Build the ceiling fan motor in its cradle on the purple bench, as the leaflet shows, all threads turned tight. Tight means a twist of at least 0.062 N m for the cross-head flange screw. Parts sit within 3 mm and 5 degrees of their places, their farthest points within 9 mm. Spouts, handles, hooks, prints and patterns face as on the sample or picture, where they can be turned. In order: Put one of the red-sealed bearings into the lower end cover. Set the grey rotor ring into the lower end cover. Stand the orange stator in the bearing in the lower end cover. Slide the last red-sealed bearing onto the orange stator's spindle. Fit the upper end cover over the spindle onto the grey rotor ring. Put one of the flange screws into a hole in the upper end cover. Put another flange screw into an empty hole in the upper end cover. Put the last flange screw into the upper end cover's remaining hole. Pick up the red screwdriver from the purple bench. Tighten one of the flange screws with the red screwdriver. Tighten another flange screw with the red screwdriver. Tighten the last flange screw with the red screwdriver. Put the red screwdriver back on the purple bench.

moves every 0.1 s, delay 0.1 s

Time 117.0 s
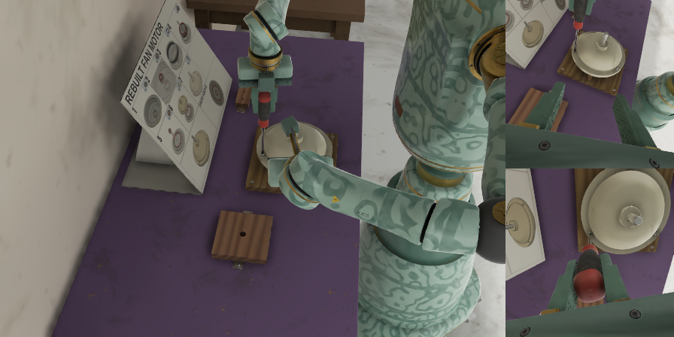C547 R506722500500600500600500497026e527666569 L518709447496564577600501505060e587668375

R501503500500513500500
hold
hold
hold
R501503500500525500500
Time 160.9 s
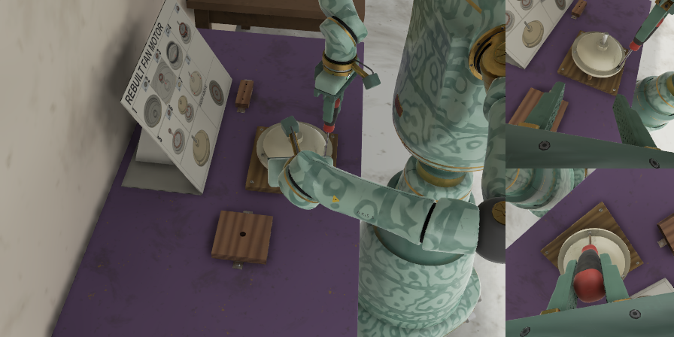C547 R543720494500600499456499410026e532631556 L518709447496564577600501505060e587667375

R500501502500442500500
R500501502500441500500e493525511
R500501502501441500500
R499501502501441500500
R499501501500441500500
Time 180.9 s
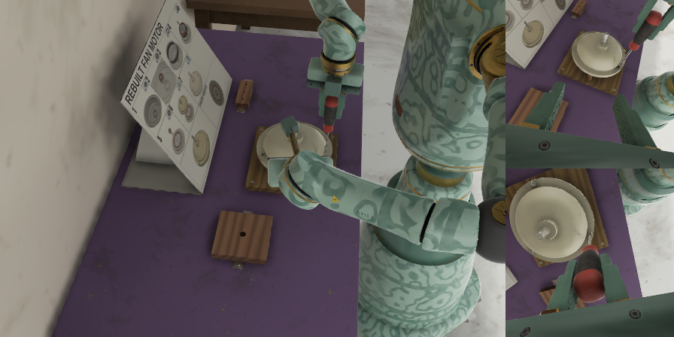C547 R542721495500600499599500487026e527651564 L518709447496564577600500505060e587667375

R498501500501441500500
R499501499500442500500e500521503
R499501499500441500500
R499501499500441501500
R500501499500441501500e503521498
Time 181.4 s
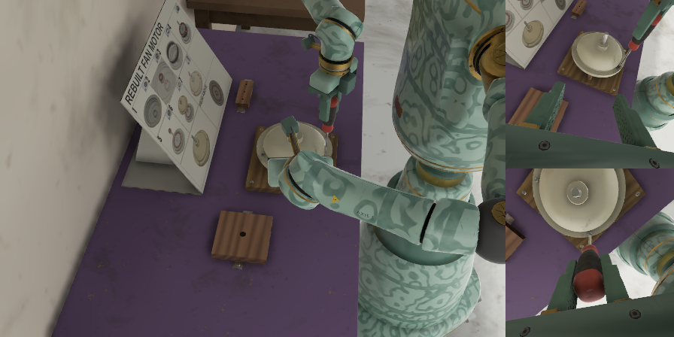C547 R541721495500600500563500577026e527663565 L518709447496564577600500505060e587668375

R500501498500442500500
R500501498500441500500
R501501499500440501500e504520497
R502501499500441501500
R502501498501442500500
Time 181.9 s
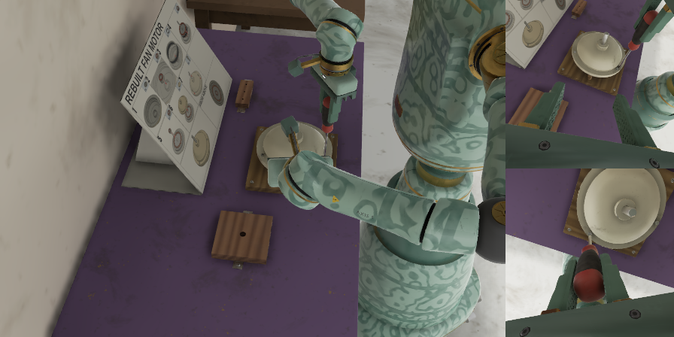C547 R541721494500600500458500591026e529675565 L518709447496564577600500505060e587667375

R502501498501441500500e506520494
R502501499500441500500
R502501500500441500500
R502501501500441500500
R502502501500442500500e505511498
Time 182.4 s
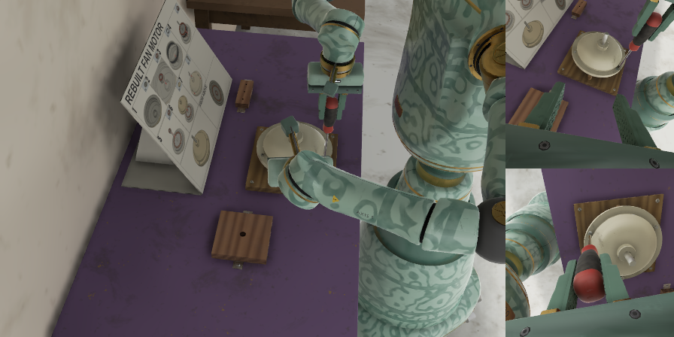C547 R542721493500600500400500502026e532685562 L518709447496564577600500505060e587668375

R502503501500445500500
R502506500500466501500
R501508500500492501500
R499506500500522500500
R498503500500547499500e494487504
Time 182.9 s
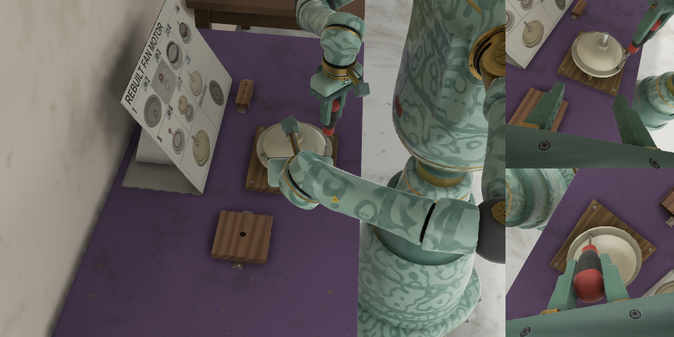C547 R542723494500600500421500438026e535692561 L518709447496564577600501505060e587667375

R498503500500558500500
R499503500500559500500
R499503501500560500500e491480504
R499503501500560500500
R499503501500560499500
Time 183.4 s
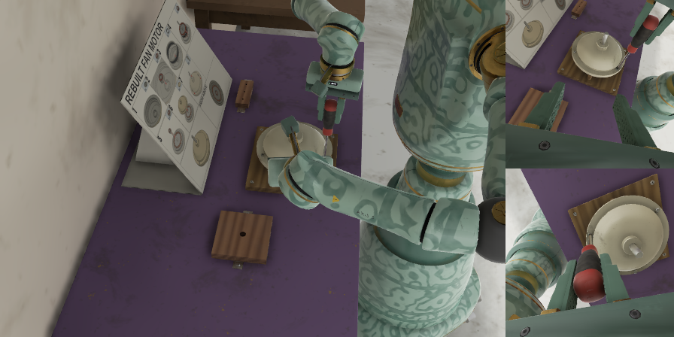C547 R541723493500600499408500538026e531683564 L518709447496564577600500505060e586668375

R499503502500560499500e495480503
R500503502500560500500
R500503502500559500500
R500503502500560499500e496479501
R501503502500560499500
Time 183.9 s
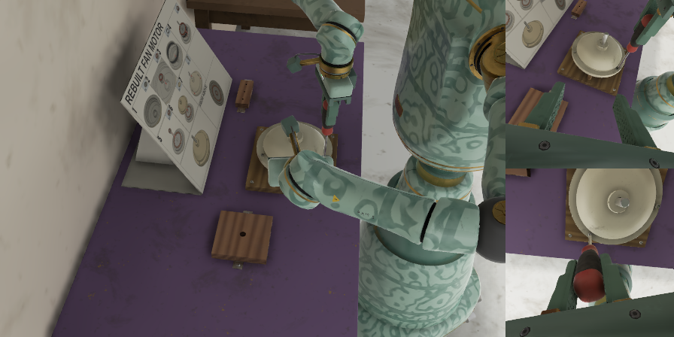C547 R541723494499600499492501600026e528672565 L518709447496564577600501505060e587667375

R501503502500560499500
R502503502500560499500e498481500
R502503501500560500500
R502503501500560500500
R502503501500560499500
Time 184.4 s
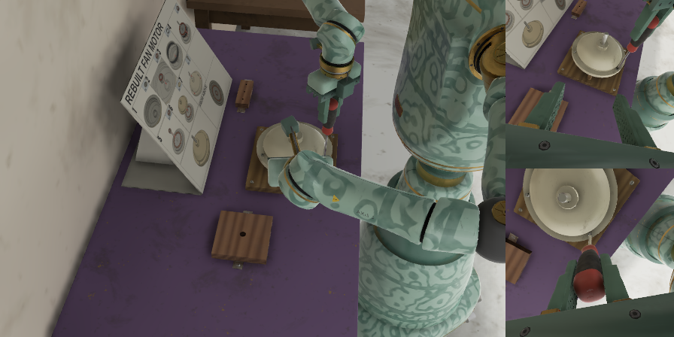C547 R541723495499600500585501552026e527661565 L518709447496564577600501505060e587667375

R502503500500556500500e500482497
R502503500500536500500
R501503500500514500500
hold
hold
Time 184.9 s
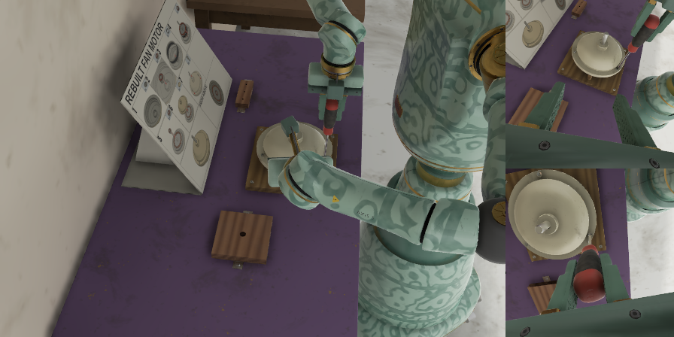C547 R542723495499600500600501492026e527654564 L518709447496564577600500505060e587668375

hold
R501503500500519499500
R501503500499536500500
R501503500499542500500
R501503500500540500500
R501503500500526500500
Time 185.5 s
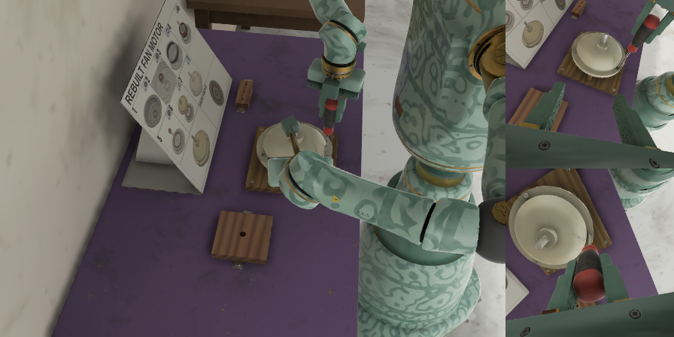C547 R542723495500600500589500454026e527649563 L518709447496564577600501505060e587668375

R500503500500511500500
hold
hold
hold
R500502501500499500500
R500501501500494500500
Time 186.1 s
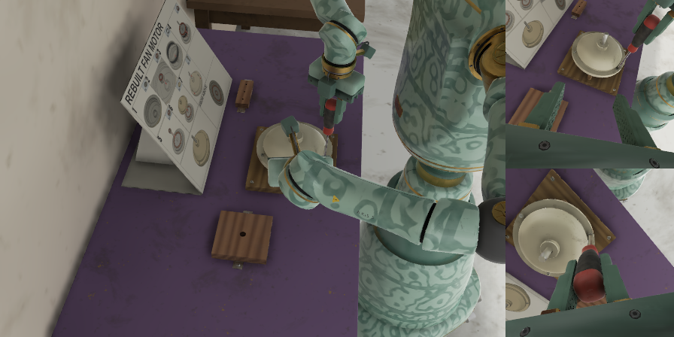C547 R542723495500600500577500436026e527647562 L518709447496564577600501505060e587668375

R500495500500488500500
R500489500500482500500
R500486502500468500500e499504507
R499486503500454500500
R498487505501447500500
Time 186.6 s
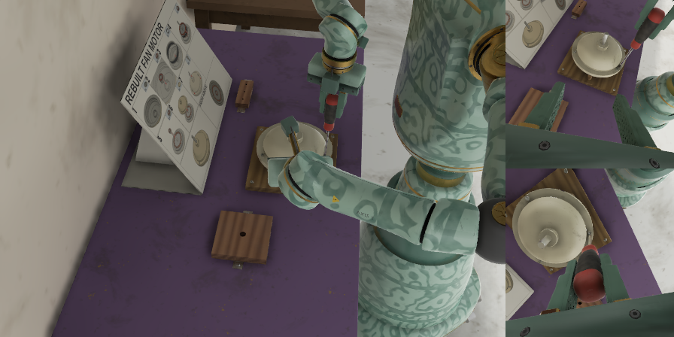C547 R542719495500600499593500464026e527648564 L518709447496564577600501505060e587668375

R497487506501445500500
R496489509500445500500
R495491511500445500500e499517515
R494494512500445501500e500519513
R493496513501444501500e501518512
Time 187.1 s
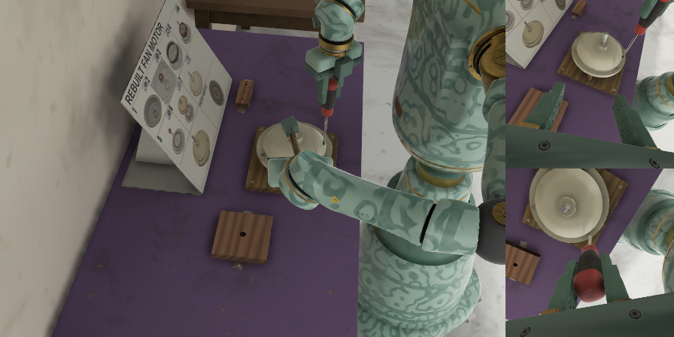C547 R540712499500600500579500561026e526655570 L518709447496564577600501505060e587668375

R493497513501445500500e501518513
R493498513500445500500e502520513
R493499514500445500500e503521512
R493500514501445500500e504521511
R493501514501444501500
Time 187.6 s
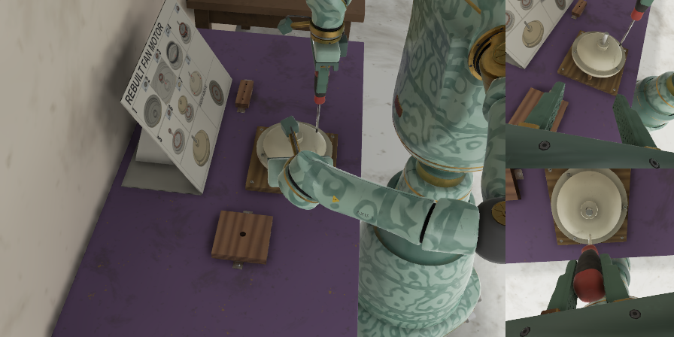C547 R536709506500600500487501599026e527666577 L518709447496564577600501505060e587667375

R493502514500445501500
R493502514500445500500
R493502514501445500500e504511510
R492503513501444500500e503505512
R493505513500445500500e503502513
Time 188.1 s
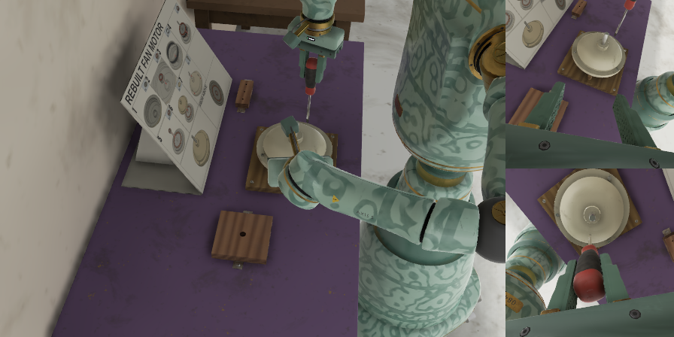C547 R531710514500600500407500538026e530677583 L518709447496564577600500505060e587667375

R494507512500446500500e504505512
R495509511500448500500
R496509507500457500500
R498508504500468500500
R500505501501483501500
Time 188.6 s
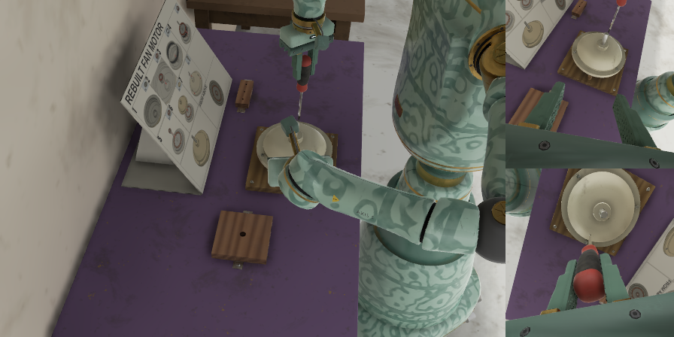C547 R528713520500600499413500451026e533683588 L518709447496564577600501505060e587667375

hold
R500501500500499500500
hold
hold
hold
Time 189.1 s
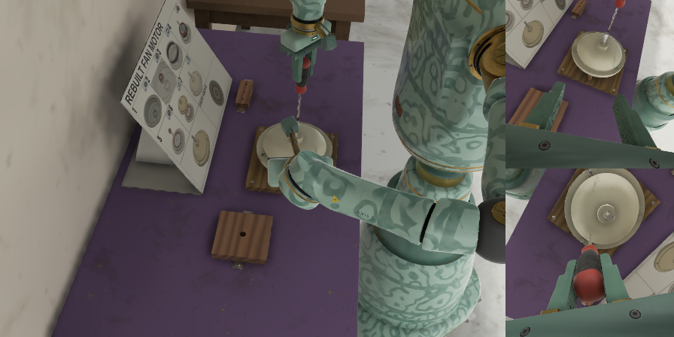C547 R528715520500600500426500433026e534685587 L518709447496564577600500505060e587667375

R503505508
R505511515
R505513517
R503511514
R501510509
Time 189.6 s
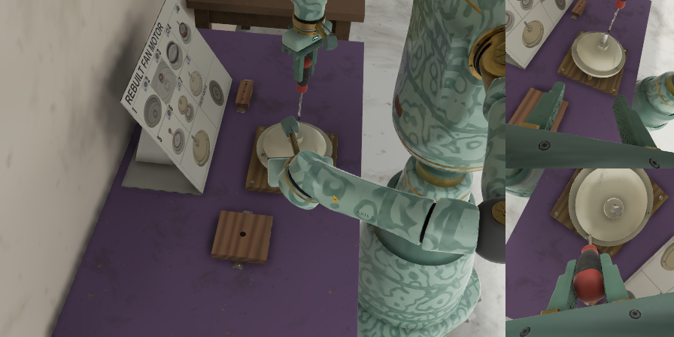C547 R529718525500600500425500433026e536689592 L518709447496564577600500505060e587667375

R501509505
R500508503
R500508502
R500505501
hold
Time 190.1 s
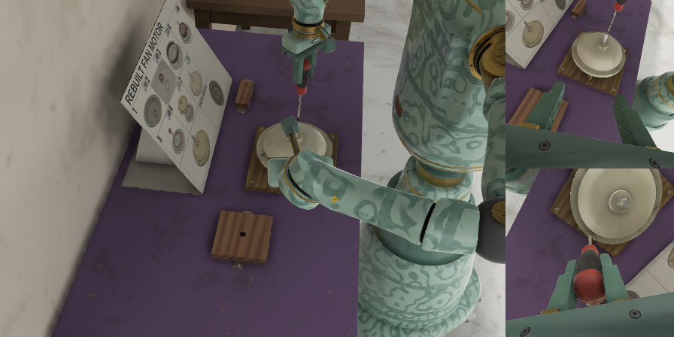C547 R529722528500600499426499433026e540693595 L518709447496564577600501505060e587667375

hold
hold
hold
R500504500
R500504499501504500500
R500504499501525500500
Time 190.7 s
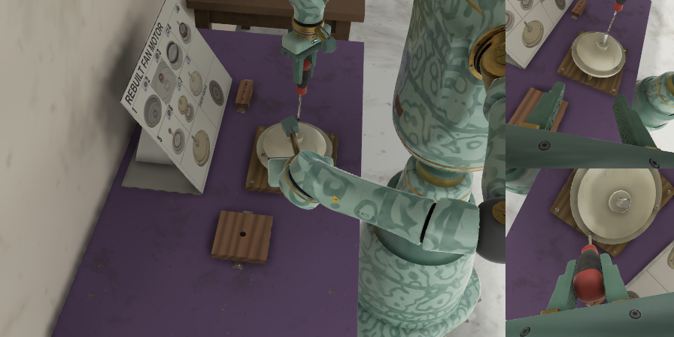C547 R529722528500600499425500434026e539693595 L518709447496564577600501505060e587667375

R499504499500548500500e496489503
R498504500500558499500e495487505
R498504500500560499500e495484506
R498504500500560500500e495482506
R499504501500560500500e495482505
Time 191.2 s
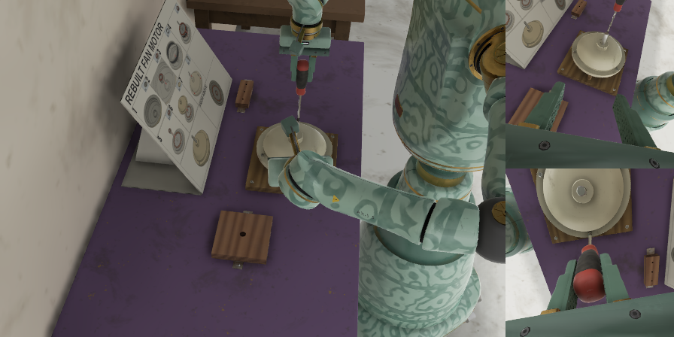C547 R528722527500600500402500519026e537686597 L518709447496564577600501505060e587667375

R499504501500560500500e495482506
R499504502500560500500e496482505
R499504502500560500500e497483505
R500504502500560500500e497483504
R500504502500560500500e497483504
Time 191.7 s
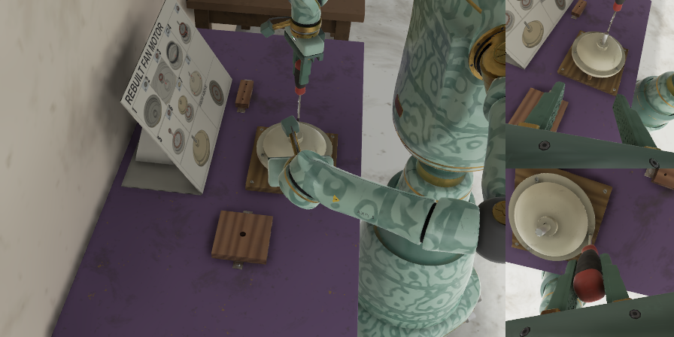C547 R528722528500600500474500597026e535676599 L519709447496564577600501505060e587667375

R501504502500560499500e498483504
R501504502500560499500e498483503
R502504502500556500500e498485502
R502504501500535500500
R501504500500514500500
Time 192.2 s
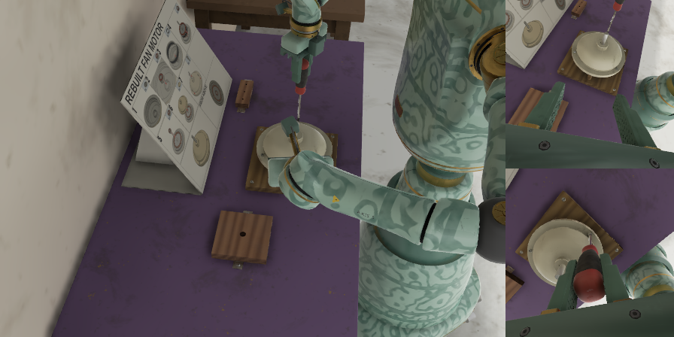C547 R528722529499600500571501571026e533668601 L519709447496564577600501505060e587668375

R500504500
hold
hold
R501504501500525500500
R502504501499550500500
R502504501499558499500
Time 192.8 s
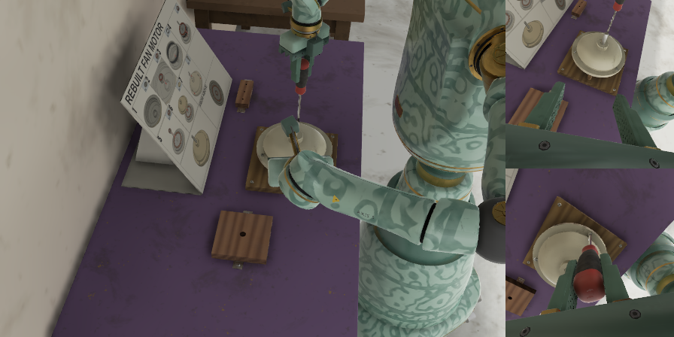C547 R528722529499600500584500555026e533665601 L518709447496564577600501505060e587668375

R502504500500560499500
R502504499500560499500e498486496
R502504499500560500500e499487498
R502504499499560500500e499486496
R502504499499561500500e499485496
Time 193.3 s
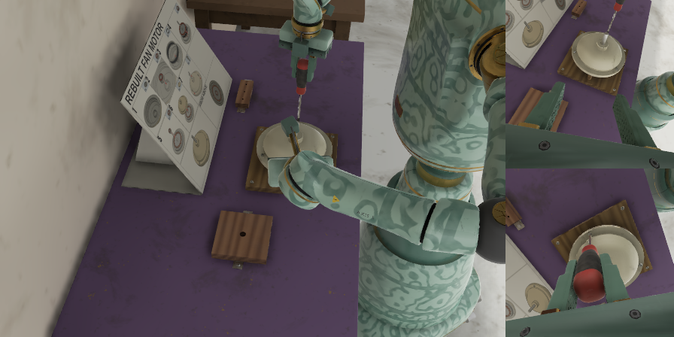C547 R529722529500600500587500450026e532657600 L518709447496564577600501505060e587667375

R501504498500561500500e498485494
R501504498500560500500
R500504498499560500500
R500504498499560500500
R499504498499561500500
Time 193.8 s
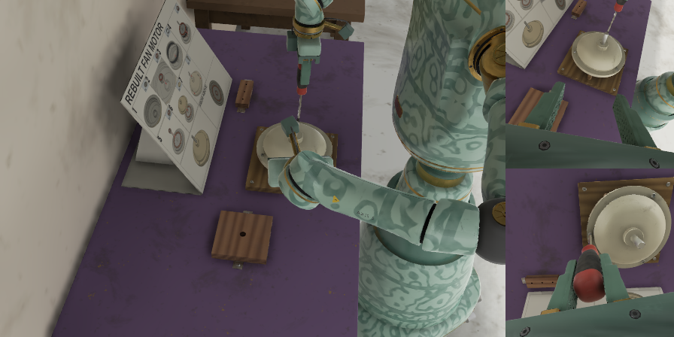C547 R529722528500600500504500400026e532648597 L518709447496564577600501505060e587668375

R499504498500556500500e500487495
R499504499500535500500
hold
hold
hold
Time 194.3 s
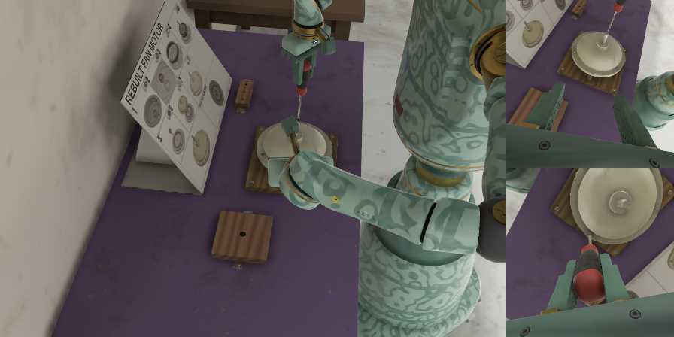C547 R529722527500600500426500433026e532642595 L518709447496564577600501505060e587667375

R500504500500501500500
hold
hold
R500499501499499500500
R500496501499494500500
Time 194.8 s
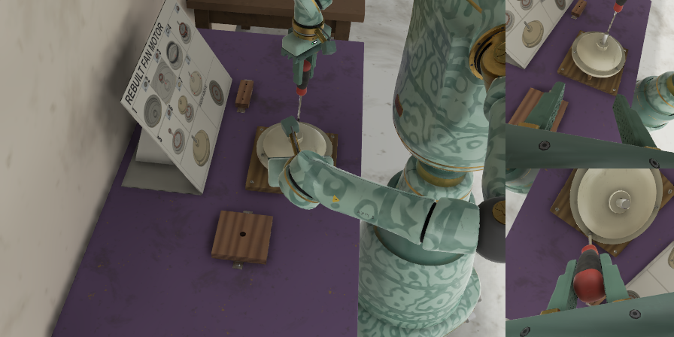C547 R529722527500600500425500433026e532642594 L518709447496564577600501505060e587667375

R501496501500474500500
R502498501501453500500
R502500502501443500500
R501501502500441500500
R501501502500441500500
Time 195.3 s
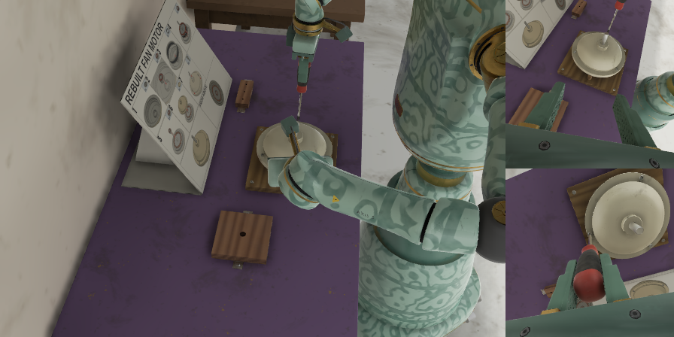C547 R529720528500600500488500401026e532645597 L518709447496564577600501505060e587667375

R500501502500441500500e501518507
R499501502501441500500
R499501502501441500500
R499501501500441500500
R499501501500441500500
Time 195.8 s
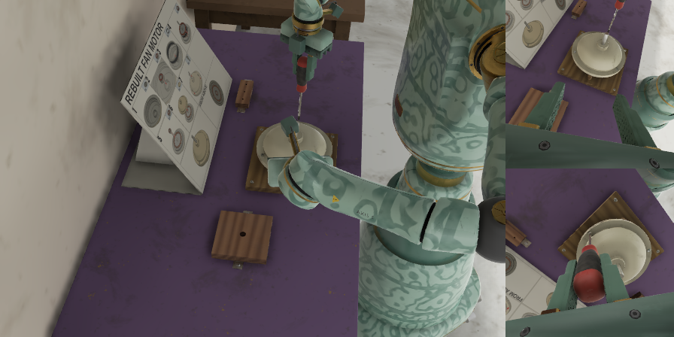C547 R529720529500600500584500446026e532655600 L518709447496564577600500505060e587667375

R499501501500442501500e501518502
R498501500500441501500
R498501500500441500500
R498501499500441500500
R499502499500441501500
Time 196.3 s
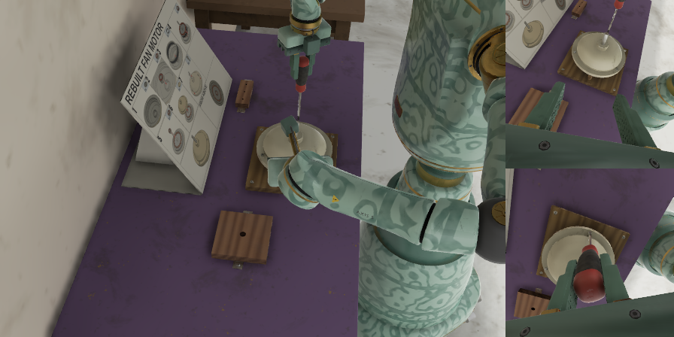C547 R528720529500600500585500552026e533664601 L518709447496564577600501505060e587668375

R499501499500442501500e502517497
R500501498501441500500
R500501498501440500500
R500501498500441500500e502518496
R501501498500441500500
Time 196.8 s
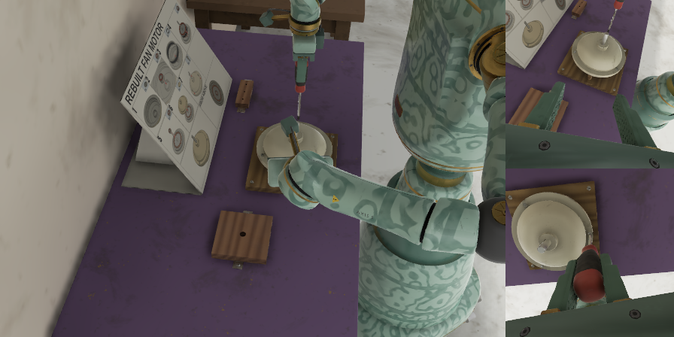C547 R527720528500600500490500600026e534673600 L518709447496564577600500505060e587667375

R501501498500442501500
R502501498500442501500
R502501499500441500500e505519494
R502501499500441500500
R502501500500441500500
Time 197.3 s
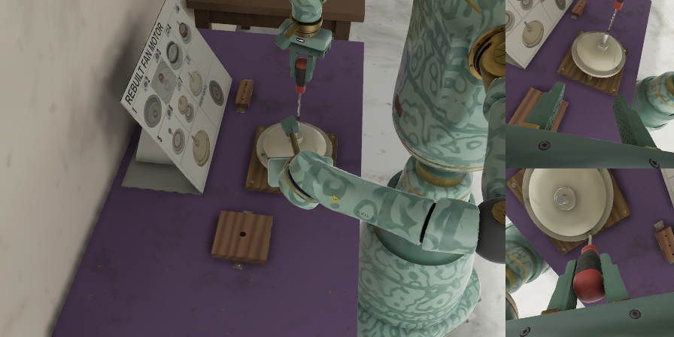C547 R528721527500600500406500535026e536683597 L518709447496564577600501505060e587667375

R503501500501441500500e502508497
R503502500501441500500
R502502501500445500500
R502506501500466500500
R501509500500492500500
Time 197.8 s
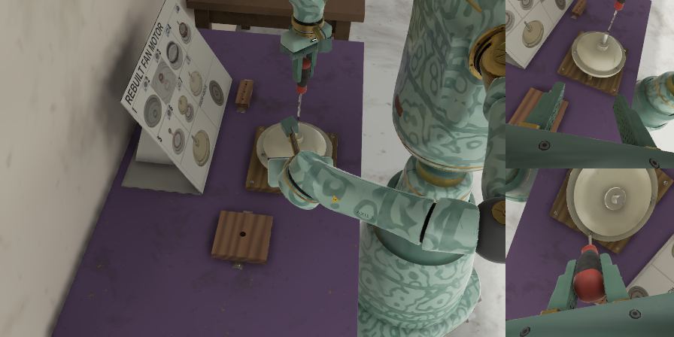C547 R529721528500600500423500437026e539691595 L518709447496564577600500505060e587667375

R499506499500523500500
R499505499500548500500e495489505
R498504500500558500500e495486506
R498504500499560500500e495484506
R498503501499561500500e495482507
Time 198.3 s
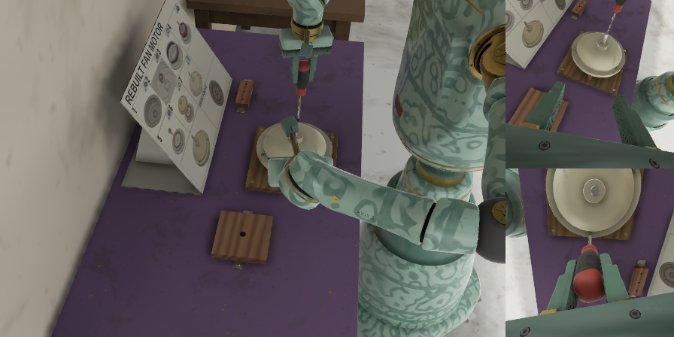C547 R528722527500600500400500496026e538689596 L518709447496564577600501505060e587667375

R498503501500561500500
R498503501500560499500
R499503502500561500500e496483505
R500503502500561500500
R500503502500560500500
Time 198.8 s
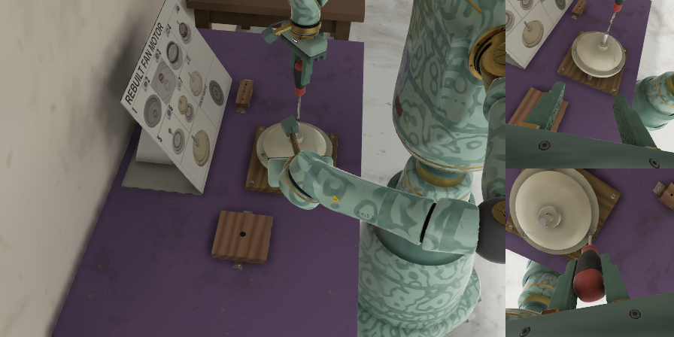C547 R527722528500600500444500583026e535679599 L518709447496564577600501505060e587668375

R500503502500561500500
R501503502500561500500e498484504
R501503502499560500500
R502503502499561500500
R502503502499561499500
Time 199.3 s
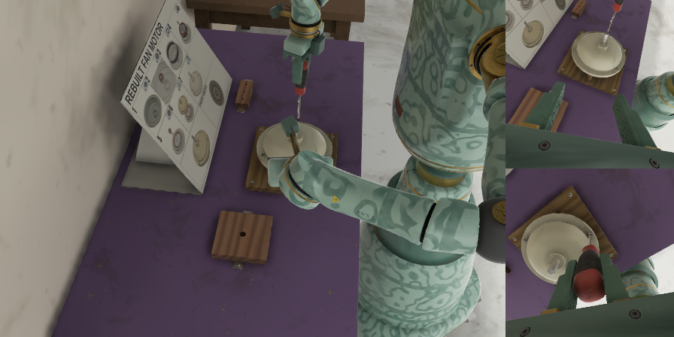C547 R528722529500600500559500580026e534670601 L518709447496564577600501505060e587667375

R502503501500560499500e499487502
R502503500500560499500
R503503500500560500500
R503503500499560500500
R502503499499560500500
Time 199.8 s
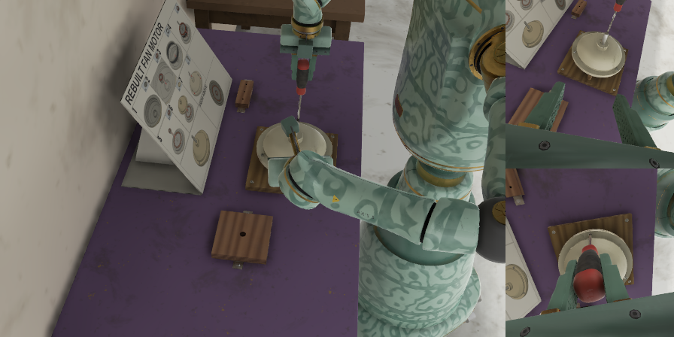C547 R529722529499600500598501482026e533661601 L518709447496564577600501505060e587667375

R502503499499561499500
R501503498499561499500
R501503498500561500500e498486494
R501503498500561500500
R500503499499560500500
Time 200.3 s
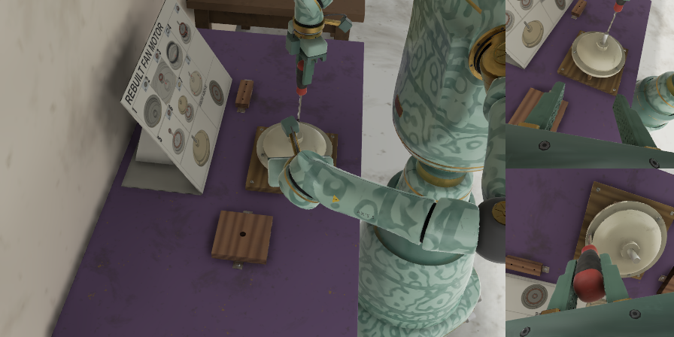C547 R529722528500600500525500403026e532652599 L518709447496564577600500505060e587668375

R500503499499560500500
R500503498499560500500
R499503498500556500500e500485495
R499503499500536500500
hold
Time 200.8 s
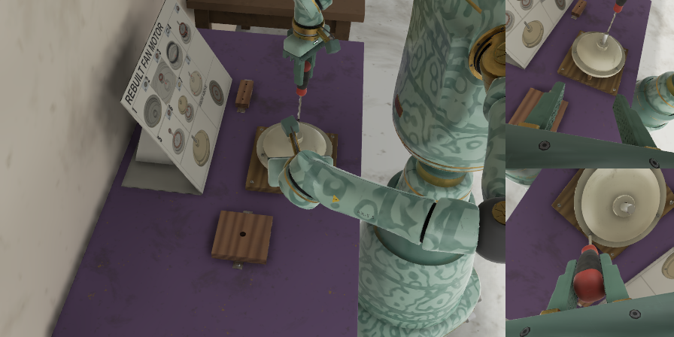C547 R529722527500600500429500429026e532644595 L518709447496564577600501505060e587667375

hold
hold
R500499501500500500500
R501495501500494500500
R501495501500474500500
R501498501500453500500
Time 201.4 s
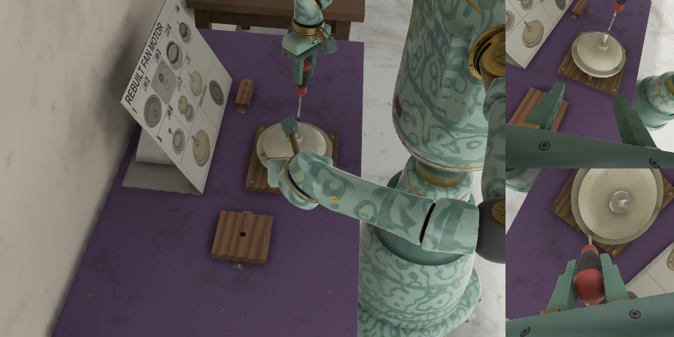C547 R529721527500600500429500430026e532642595 L518709447496564577600500505060e587667375

R501501502500443500500
R501501502500441500500e500519506
R501501502501441500500
R500501502501442500500
R500501502500441500500
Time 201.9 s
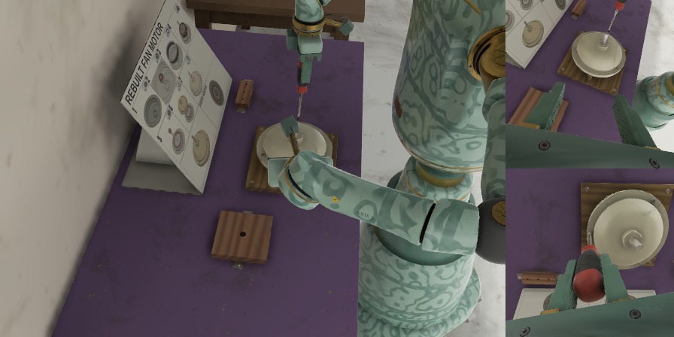C547 R529721528500600500522500402026e532651599 L518709447496564577600500505060e587668375

R499501502500441500500
R499501502500441501500
R498501501500441501500e502517503
R498501501501441500500
R498501501501441500500
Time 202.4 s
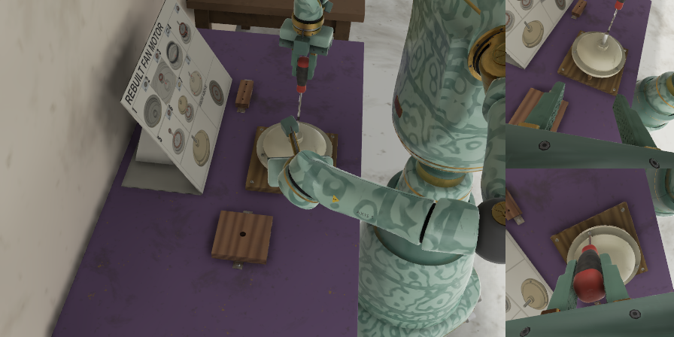C547 R529721529500600499597500477026e533660601 L518709447496564577600500505060e587668375

R499501499500441500500
R499501499500441500500e501517498
R499501499500442501500
R499501499500442501500
R499501498500440500500
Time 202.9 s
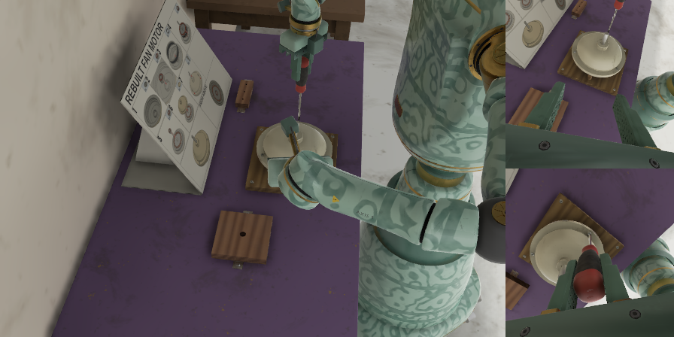C547 R528721529500600500564500577026e533669601 L518709447496564577600500505060e587668375

R500501498500441500500e502518496
R500501498500441501500
R501501498500441501500
R502501498500441500500e503517494
R502501498501441500500
